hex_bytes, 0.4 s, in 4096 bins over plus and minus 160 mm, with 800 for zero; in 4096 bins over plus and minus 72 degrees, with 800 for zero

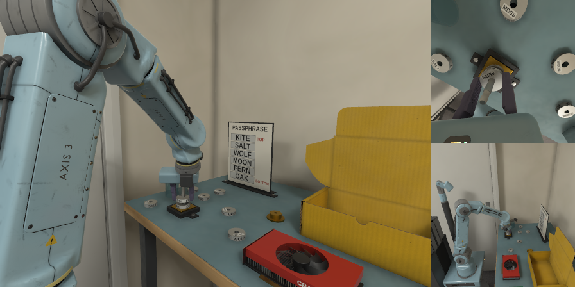R -73 227 600, 0 95 30, 100 0 -1, 38. Base. Camera 1125, 0 12 99, 100 -1 0

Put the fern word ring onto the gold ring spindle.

7E38008547FF7FB802430800800800
